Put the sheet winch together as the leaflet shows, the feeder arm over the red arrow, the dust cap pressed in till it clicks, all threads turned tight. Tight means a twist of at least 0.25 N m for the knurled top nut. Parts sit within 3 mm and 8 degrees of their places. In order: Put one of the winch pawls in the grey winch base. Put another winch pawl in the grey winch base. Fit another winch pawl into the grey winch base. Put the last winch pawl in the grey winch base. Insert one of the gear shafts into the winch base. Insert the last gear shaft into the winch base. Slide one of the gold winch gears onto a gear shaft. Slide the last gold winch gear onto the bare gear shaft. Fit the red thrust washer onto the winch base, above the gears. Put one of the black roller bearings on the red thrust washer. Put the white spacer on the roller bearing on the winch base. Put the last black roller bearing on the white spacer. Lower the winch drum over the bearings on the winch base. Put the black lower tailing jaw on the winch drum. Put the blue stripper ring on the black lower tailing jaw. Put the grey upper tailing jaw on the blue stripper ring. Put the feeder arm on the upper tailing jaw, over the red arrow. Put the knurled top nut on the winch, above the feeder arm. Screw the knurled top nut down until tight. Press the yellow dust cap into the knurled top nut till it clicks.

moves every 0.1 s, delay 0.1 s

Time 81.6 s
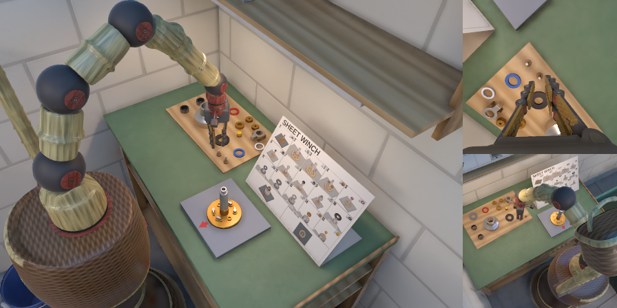C546 R490753512500600500400500504024e441604463

hold
hold
hold
R500498498
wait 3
R500508499501501500500
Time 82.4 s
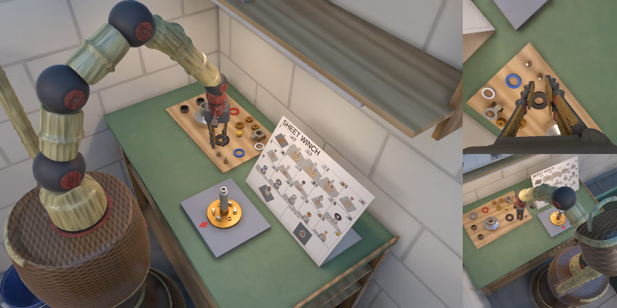C546 R490753512500600500400500504024e441604463

R500518499
R500522499
R500517499
R499508498500500500500
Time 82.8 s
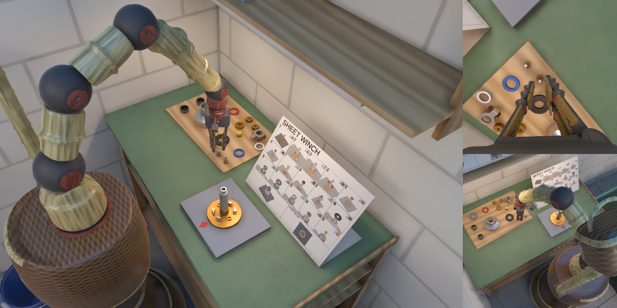C546 R490760513500600500400500505024e444609466

hold
hold
R500498499500500500476
hold
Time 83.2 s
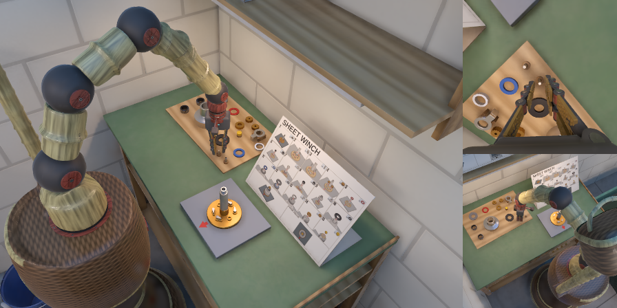C546 R490762512500600500400500505024e444610466

hold
R499498499
hold
hold
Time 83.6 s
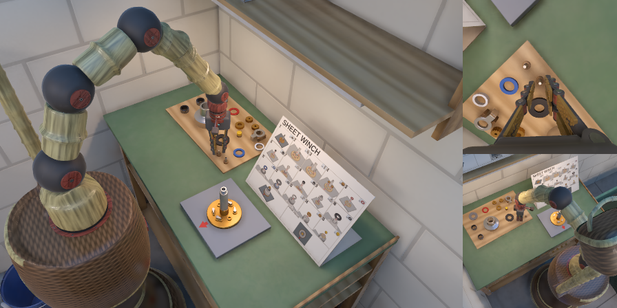C546 R490762512500600500400500505020e444610466

hold
hold
hold
hold
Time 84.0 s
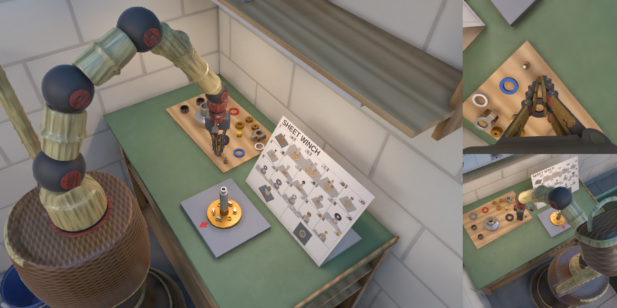C546 R490762512500600500400500505007e444610466

hold
hold
hold
hold
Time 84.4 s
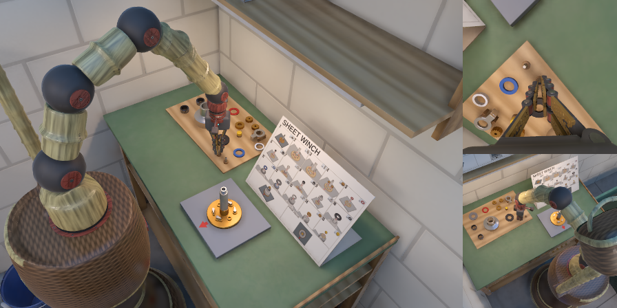C546 R490762512500600500400500505006e444610466

R500487498
R500477495
R500473479501501500500
R499479461500502500500
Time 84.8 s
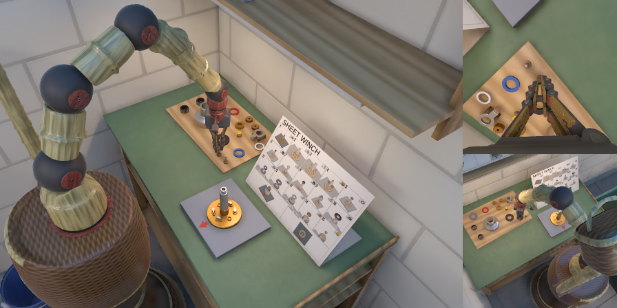C546 R490757512500600500400500505006e443607464

R501484449500502500500
R501489445499502500500
R501492444499502500500
R501493444499503500500
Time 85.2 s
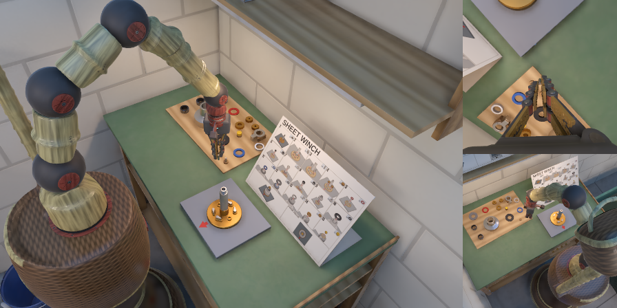C546 R490750490500600501400500508006e440597448

R501493444499503500500
R501493444499502500500
R501492444499502500500
R501493444499503500500
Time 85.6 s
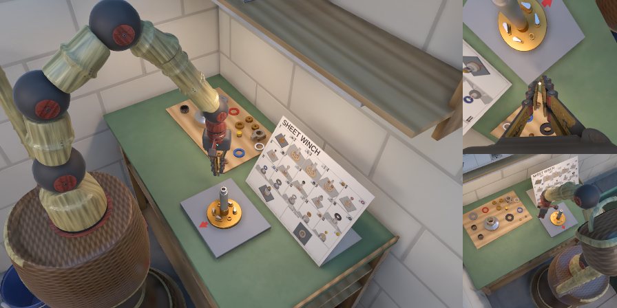C546 R491748470500600501401500511006e438593439

R501499448
R501507454498502500500
R500515472
R500518489
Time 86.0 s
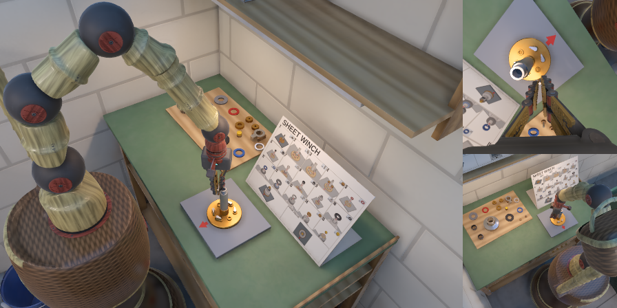C546 R491749447500600501401500515006e439591428

R500512499
R500503500
hold
hold
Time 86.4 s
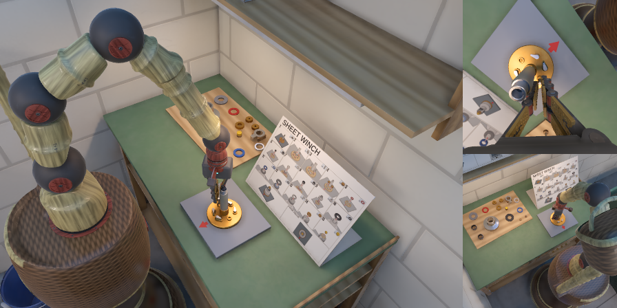C546 R491754446500600500401500515006e442593429

hold
hold
hold
hold
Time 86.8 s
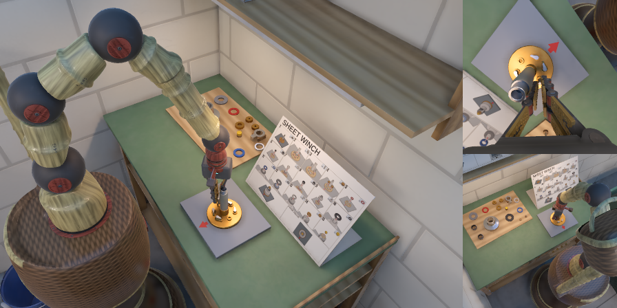C546 R491753446500600500401500515006e442593429

hold
R499499500
R500501500
R500503500
R500504500
R500504500
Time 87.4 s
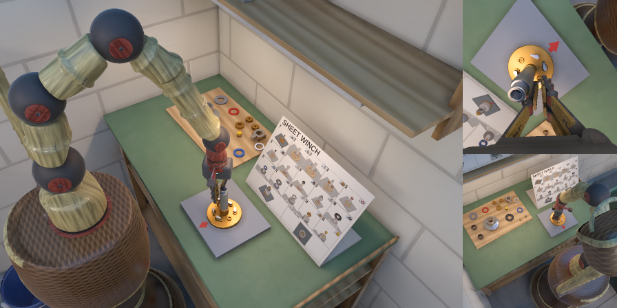C546 R491754446500600500401500515006e442594429

R499503499
R499503499
R499503499
R500502499
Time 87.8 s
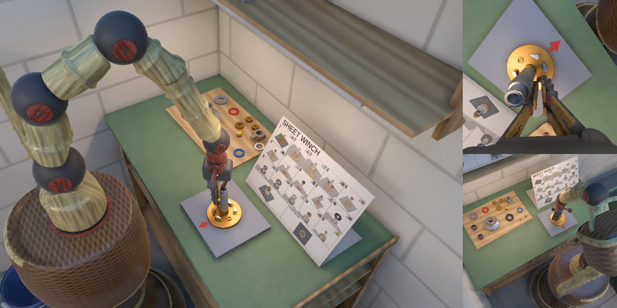C546 R491757446500600500401500515006e444596430

hold
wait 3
R499500499
R499500500
hold
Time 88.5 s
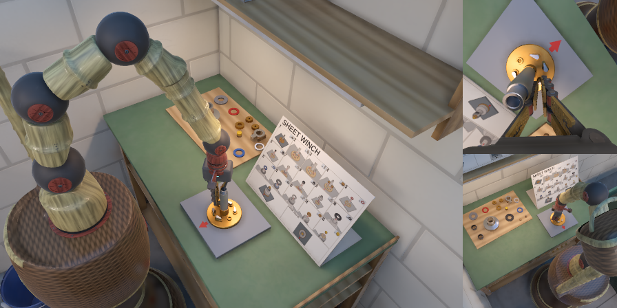C546 R492757446500600500401500515006e444596430

hold
hold
R499499499
hold
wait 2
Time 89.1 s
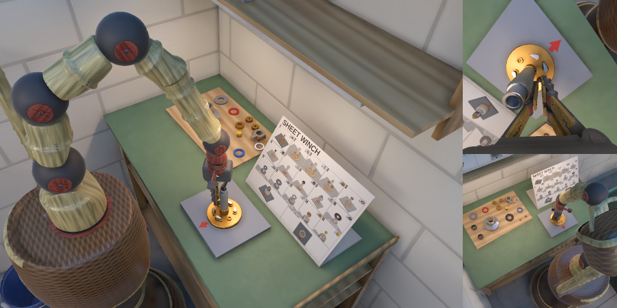C546 R492757446500600500401500515006e444596430

R499499499500500500510
R499499499500500500508
hold
hold
R500498500
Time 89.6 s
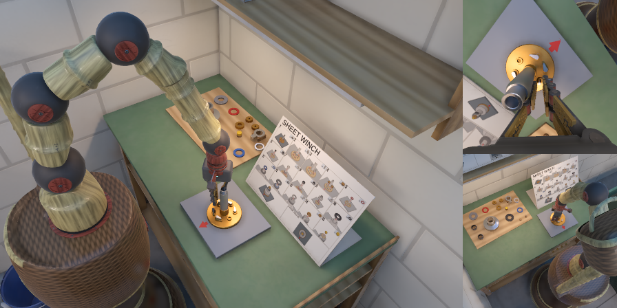C546 R491757446500600500401500515014e444596430

hold
hold
hold
R499489500
R500480503500500500510
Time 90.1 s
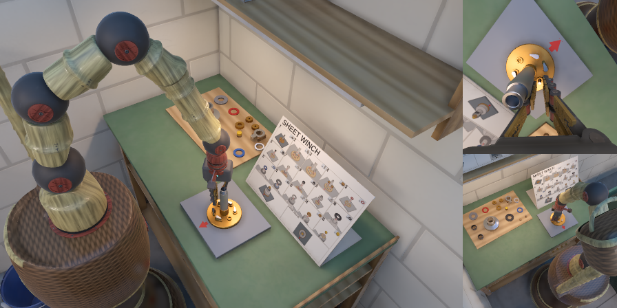C546 R492757446500600500401500515014e444596430

R502477519500499500500
R502481535500498500500
R504488547500497501500
R505492551501497501500
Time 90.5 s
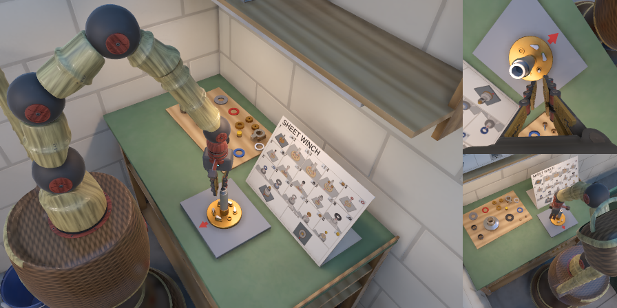C546 R492749456501600499401501513015e440592434

R505494552501497500500
R504494552501497500500
R504494552501497500500
R505495551501497500500
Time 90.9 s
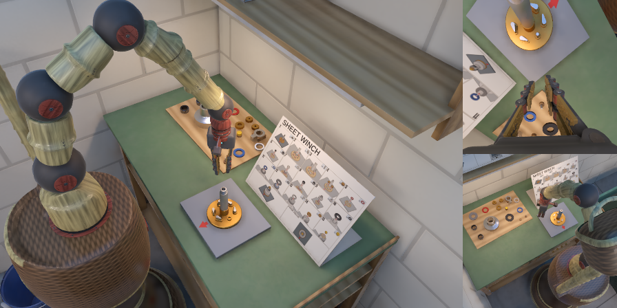C546 R495747476500600499400500510024e440594442

R505501548501497500500
R504507542501497500500
R502515525
R501517509
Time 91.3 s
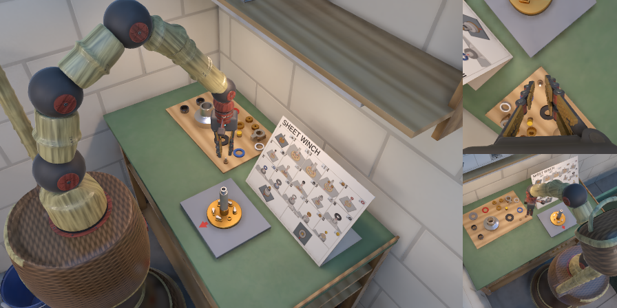C546 R497749498500600499400500505024e443601455

R500512499502500500500
hold
hold
hold
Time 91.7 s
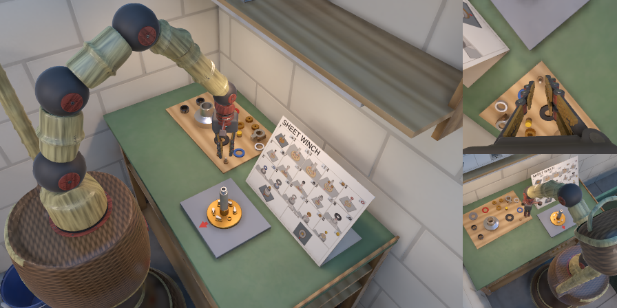C546 R497753499500600500400500505024e445603456

hold
hold
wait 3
R499498498
hold
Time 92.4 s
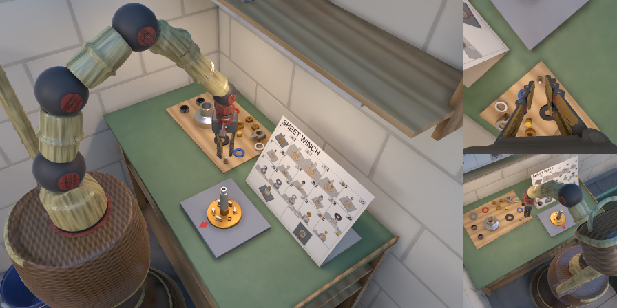C546 R497753499500600500400500505024e445603456

R500498498
hold
hold
hold
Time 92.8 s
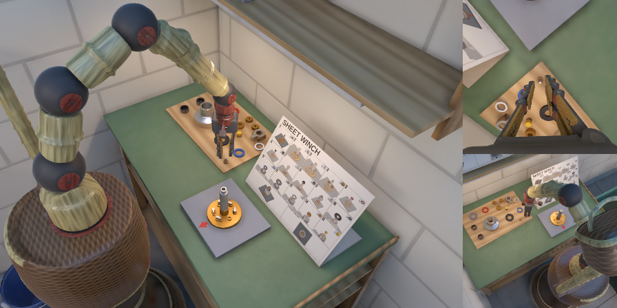C546 R497753499500600500400500505024e445603456

R499508499
R499518499
R500521499
R500516499
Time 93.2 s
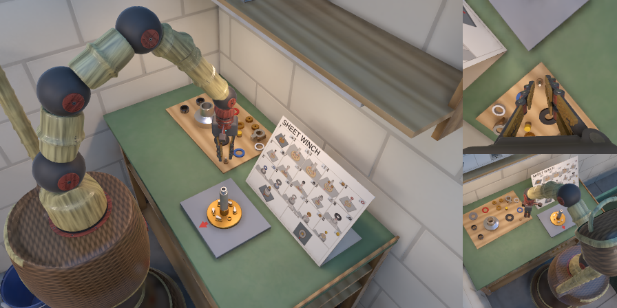C546 R497760499500600500400500505024e447607458

R500507498
R499501498
hold
R499498499500500500476
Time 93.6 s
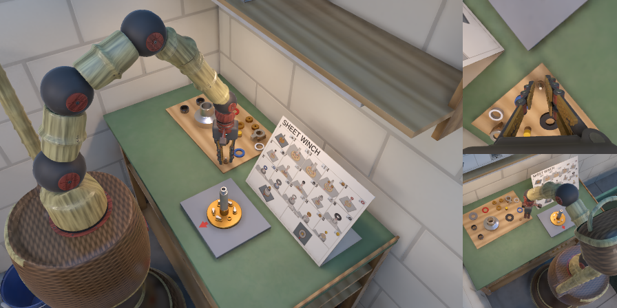C546 R497762499500600500400500505024e448608459

hold
R500499499
hold
hold
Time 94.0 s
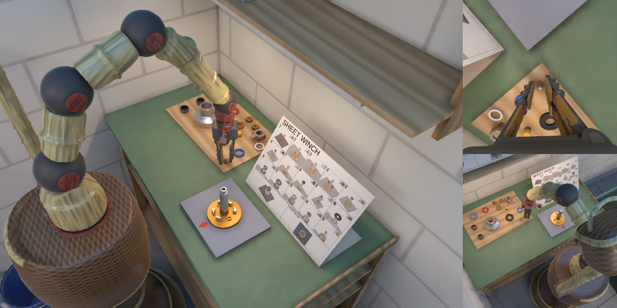C546 R497762499500600500400500505020e448608459

hold
hold
hold
hold
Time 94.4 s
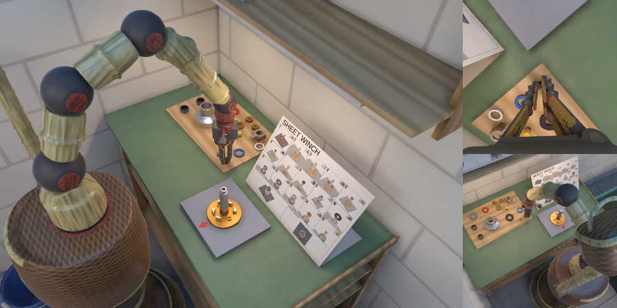C546 R497762499500600500400500505007e448608459

hold
hold
hold
R499487499
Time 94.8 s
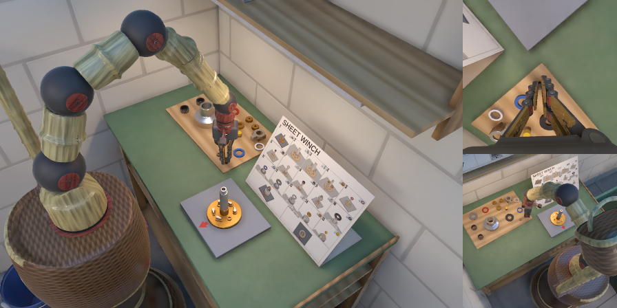C546 R497762499500600500400500505006e448608459

R499475496500499500500
R501466483500495500500
R502466466500491500500
R503467455500487500500
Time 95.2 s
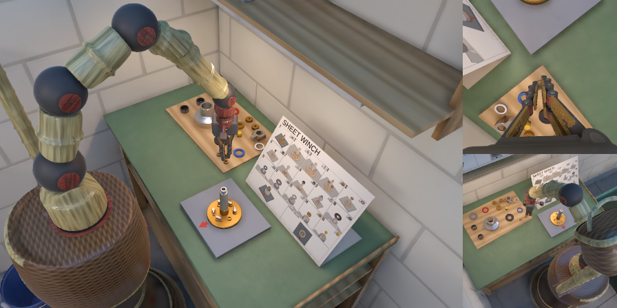C546 R497750492500600501400500498006e444600451

R503470450500485500500
R503472449499485500500
R502472449499485500500
R502472449498485500500
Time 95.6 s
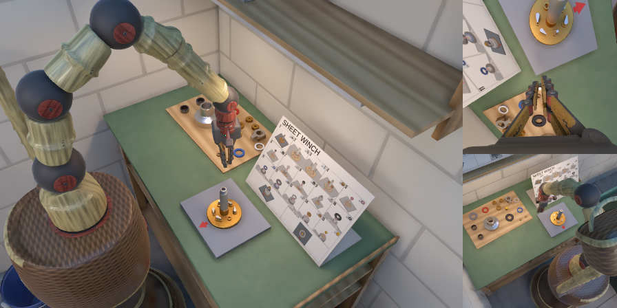C546 R499740474501600502402501479006e439592440

R503472448498485500500
R503472448499485501500
R503471447499484501500
R503471448499484500500
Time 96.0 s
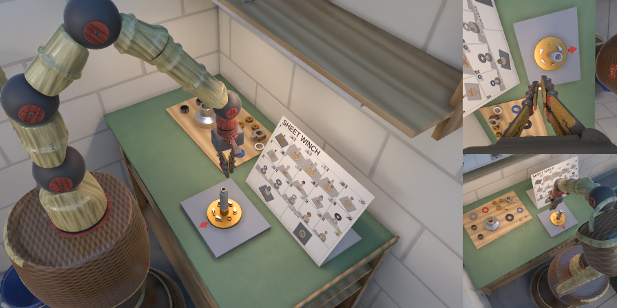C546 R500727450500600502410501456006e430583425

R503475449499485500500
R502493453498486500500
R503513460498488500500
R502536476
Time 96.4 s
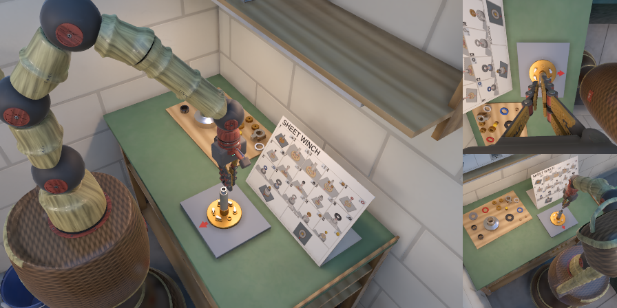C546 R501722433500600501420501440006e426580418

R501550491499498500500
R499556499
R499553501
R498542500
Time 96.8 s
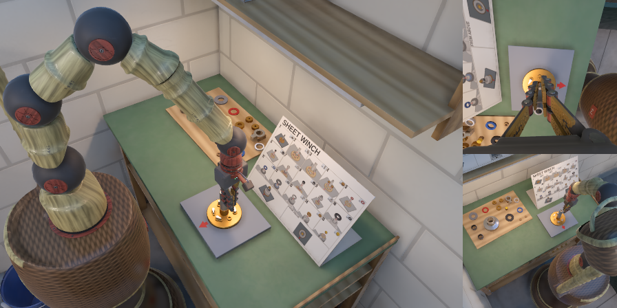C546 R502746429499600500422499437006e442591419

R498528500
R499513500
R499504500
hold
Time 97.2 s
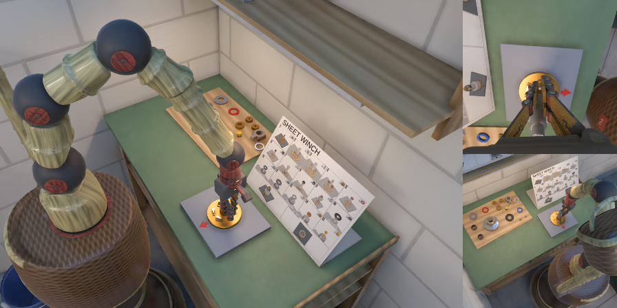C546 R502753429500600500422500437006e447595420

hold
R499499500
hold
R499499500
R499499501
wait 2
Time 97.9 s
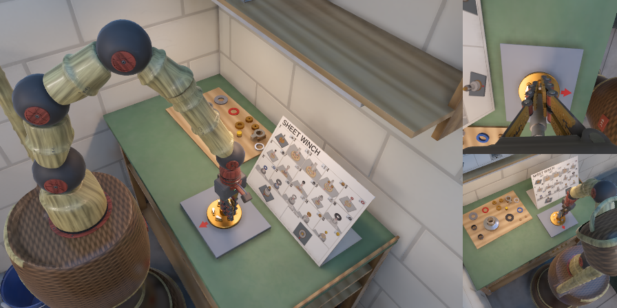C546 R501754429500600500422500437006e447595420

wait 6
R499500500
R499502499
R499503499
R499503499
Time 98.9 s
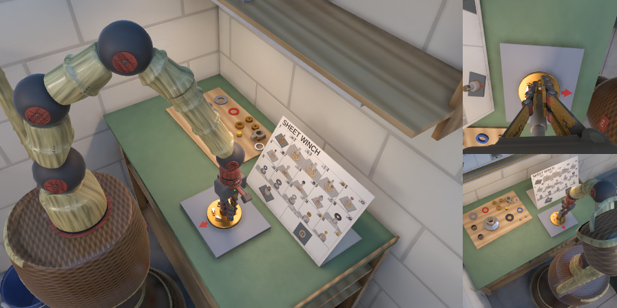C546 R501755429500600500422500437006e448596420

R499503500
R498503500
R498503500
R499503500
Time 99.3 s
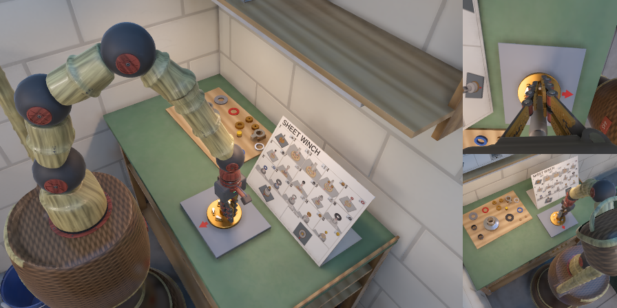C546 R501757429500600500422500437006e449597420

R499502499
hold
hold
hold
R499499500500499500510
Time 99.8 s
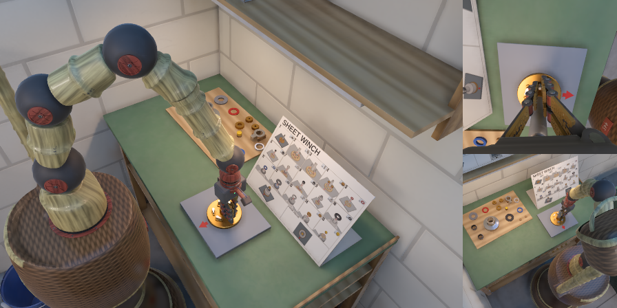C546 R501758429500600501422500437006e450597420

R499499500500499500508
hold
hold
hold
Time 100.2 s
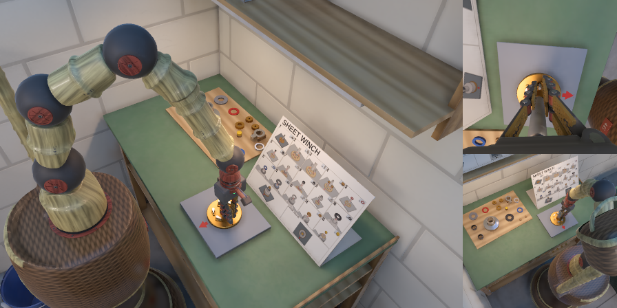C546 R501758429500600500423500436014e450598420

hold
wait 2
R499487499
R499473499
R499457500
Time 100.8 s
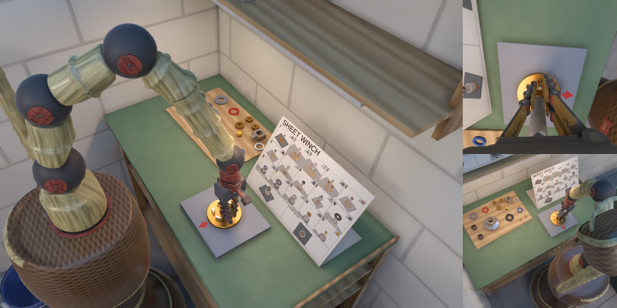C546 R501756429500600500423500436014e449597420

R498448500
R499442503
R500443507500501501535
R502449519
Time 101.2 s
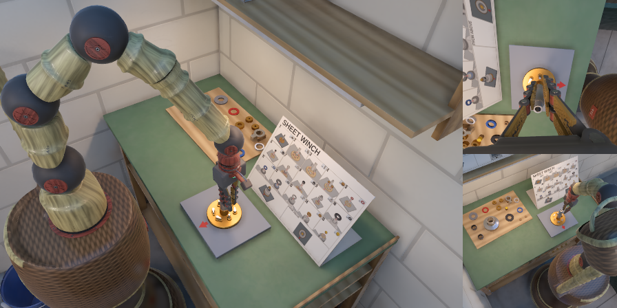C546 R501736430501600501423501437014e435586418

R503460533
R504479546
R505498553500501501500
R506510556500502500500
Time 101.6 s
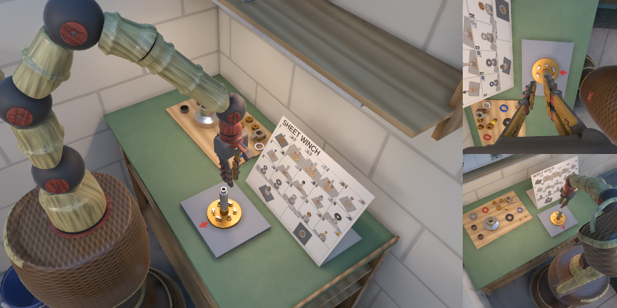C546 R503720442500600500422500437021e427581421

R506512556501502500500
R506512555
R507512555501501500500
R509513555501501500500
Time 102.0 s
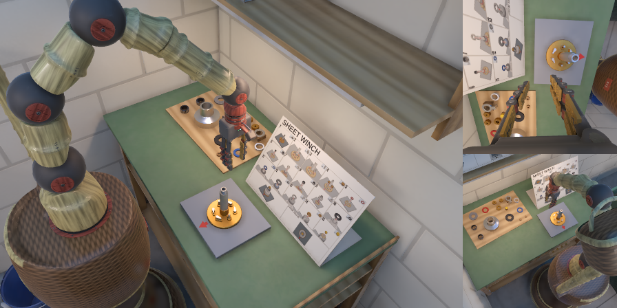C546 R506725468500600499421499439049e437587435

R510514555502501500500
R511514554502501500500
R512513554501502499500
R512513554
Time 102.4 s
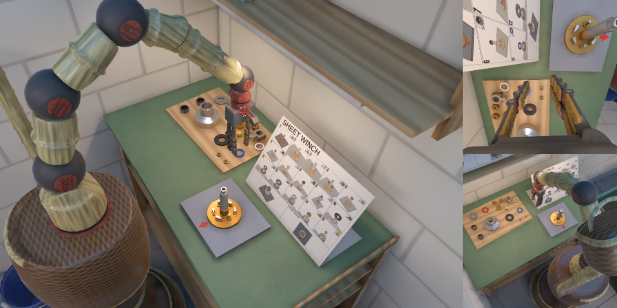C546 R511731491499600499420499441049e445596448

R512513554502501500500
R514513553502501500500
R514513553
R515513553501502499500
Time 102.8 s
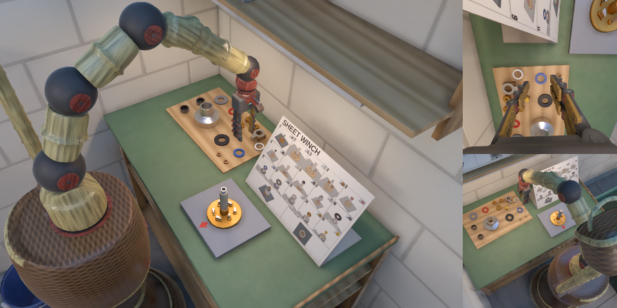C546 R517737514499600499418499442049e451607462

R515513553
R516513553
R516514552502501500500
R516517549
